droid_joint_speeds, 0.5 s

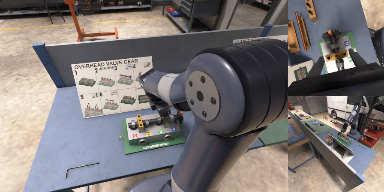R joints -6 14 108 -23 62 108, 386 -41 142, 0 -35 -94, -100 -1 0, 76. Torso joints 499. Base. Head -11 46. Camera 20 138 666, 68 -14 -72, -20 -98 0

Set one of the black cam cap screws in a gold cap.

[0.61, 0.05, -0.30, 0.27, 0.00, -1.76, 0.68, 0.000, 0.000, 0.000, 0.000, 0.00, 0.00]
